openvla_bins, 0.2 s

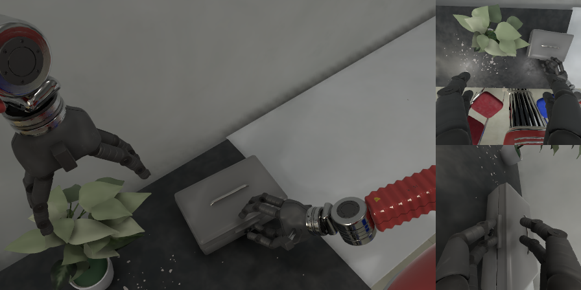R 80 179 845, -79 12 60, -35 -89 -28, 40, tips 18 -28 147, 18 28 147, -18 28 147, -18 -28 147. L -181 64 512, 11 63 77, 83 -48 28, 126, tips 18 74 147, 18 -74 147, -18 -74 147, -18 74 147. Camera 860, -10 -63 -77

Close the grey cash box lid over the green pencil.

131 133 130 129 127 129 81 128 128 128 128 128 128 128 128 128 128 128 128 128 128 128 128 128 128 255 128 128 128 128 128 128 128 128 128 128 128 128
